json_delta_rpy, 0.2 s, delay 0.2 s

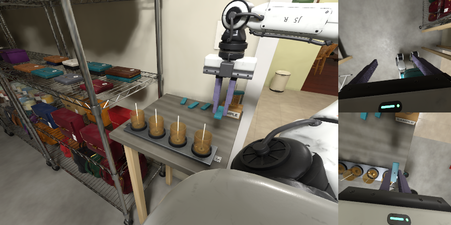R 175 -532 139, -1 -1 -100, -100 -2 1, 21. L 396 193 329, 0 0 -100, 0 -100 0, 128. Base. Head -61 31. Camera 114 -79 388, 42 -75 -52, -87 -49 0

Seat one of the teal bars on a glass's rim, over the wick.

{"right": {"position": {"x": 4.2, "y": 6.3, "z": -3.9}, "grip": 0.00}}
